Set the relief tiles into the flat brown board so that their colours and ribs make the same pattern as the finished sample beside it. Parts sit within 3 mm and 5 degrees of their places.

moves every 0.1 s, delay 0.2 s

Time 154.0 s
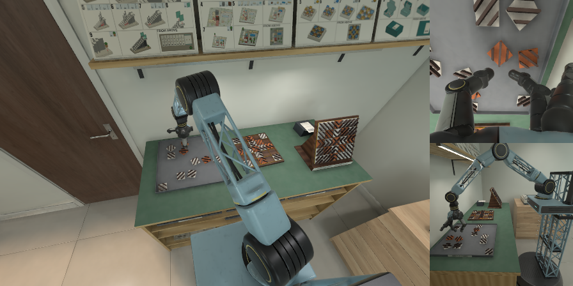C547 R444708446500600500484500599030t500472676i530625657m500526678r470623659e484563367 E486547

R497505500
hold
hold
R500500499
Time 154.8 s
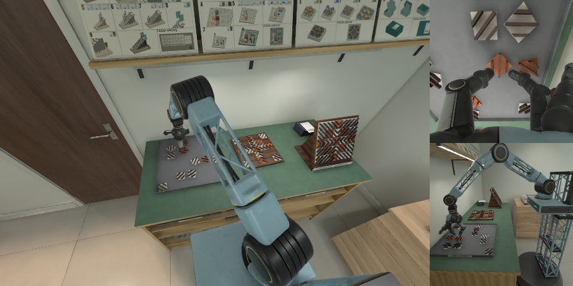C547 R439711445500600500487500599030t500472676i530625657m500526678r470623659e481566367 E486547

R500515499
R500512500
R500508500
R500505500
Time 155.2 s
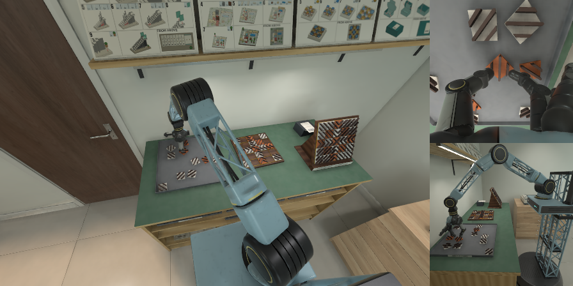C547 R439716445500600499487501599030t500472676i530625657m500526678r470623659e480568368 E486547

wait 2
Rt500502500m500499500r500502498
Rt500505500m500496500
hold
R501500500t500505500m500496500
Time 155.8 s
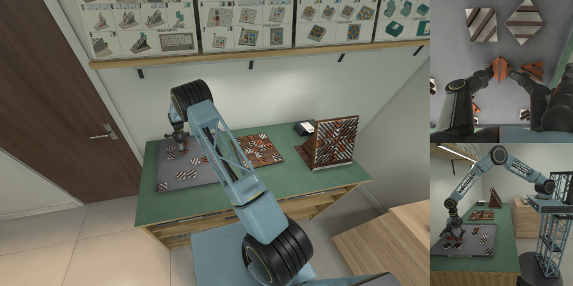C547 R439718445500600500487500599030t500472676i530625657m500525678r470623659e480570369 E486547

Rt500505500m500496500
Rt500505500m500496500
Rt500502499i500499500m500497499
Rt500505498i500496504m500493497r500500499
Rt500508497i500493506m500488496r500496504
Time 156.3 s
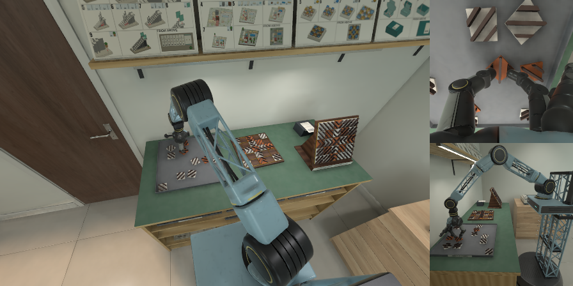C547 R439717445500600500487500599021t500477677i530625657m500522679r470622659e480570369 E486547

Rt500508497i500492506m500488496r500492506
R500499500i500490508r500492506
R500493500i500494505r500492506
R501486500i500497502r500492505
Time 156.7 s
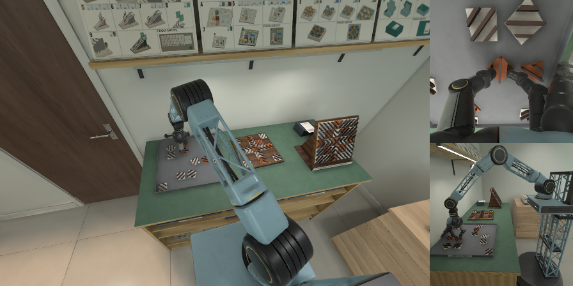C547 R439718445500600500487500599021t500477676i530614666m500522678r470615665e480570369 E486547

R506479500501501500500i500498501r500494504
R513476501501502500500
R524477503500504500500i500496502r500495503
R535480504499506500500i500495503r500496502
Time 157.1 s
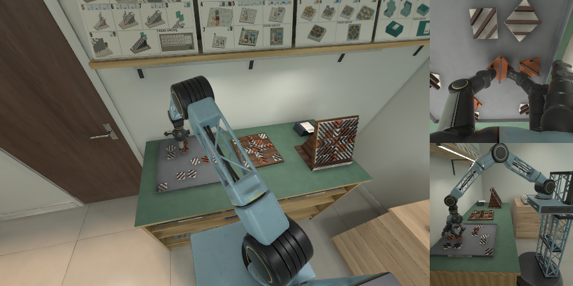C547 R441712445500600500488500599021t500477676i530608670m500522678r470607671e481566367 E486547

R547485505499508500500i500494503e521481499
R554488506500508500500i500495503r500498501e524482500
R558494506500509500500i500496502r500497501e526486503
R557498507499509500500i500496502
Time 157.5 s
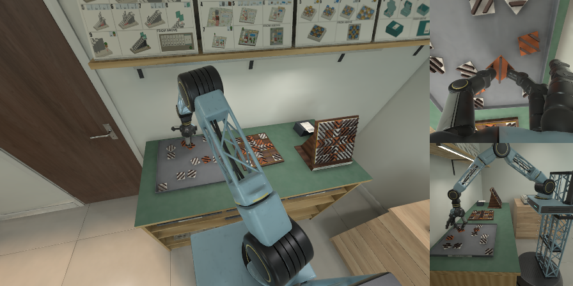C547 R456704447500600500496500600021t500477676i530603673m500522678r470602673e488558366 E486547

R557500507499509500500r500497501
R557500507500509500500i500497501r500496502
R558499506500509499500
R558500506500509499500i500497501r500496502
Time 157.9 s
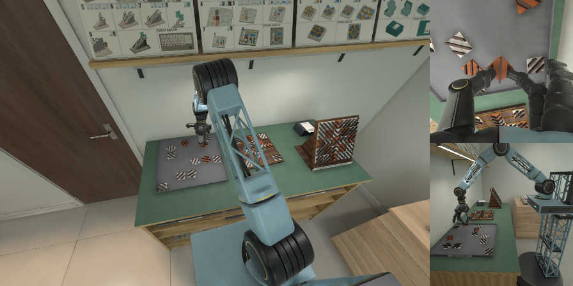C547 R479703449499600500509500600021t500477676i530599675m500522678r470599675e499553368 E486547

R557500507500509500500
R557500506500509500500
R557499506500509500500
R557500507500509500500
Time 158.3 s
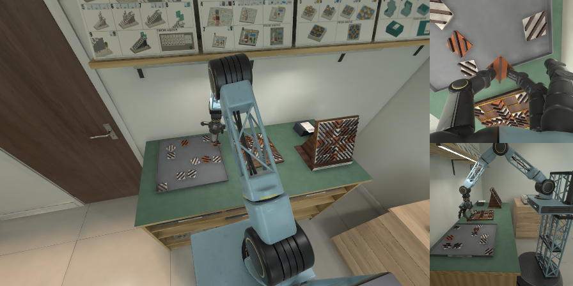C547 R503703452500600500522500598021t500477676i530596676m500522678r470595676e510551371 E486547

R557500507500509500500
R558500507500509500500
R557501506500509500500
R556502506500509499500
